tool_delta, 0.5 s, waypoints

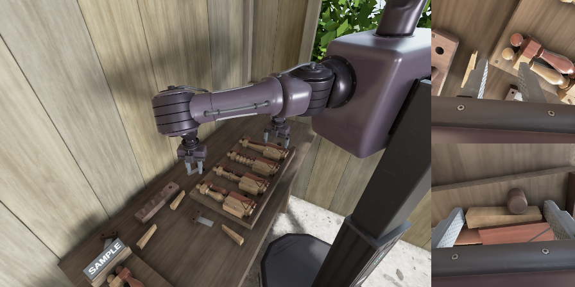R 282 694 918, -1 100 0, 79 0 -61, 102. L -126 614 658, 0 100 0, 98 0 -19, 39. Base. Camera 1546, -4 59 81, 100 6 0

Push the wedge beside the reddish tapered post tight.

R501501495491500499499 L500500500 B500500500
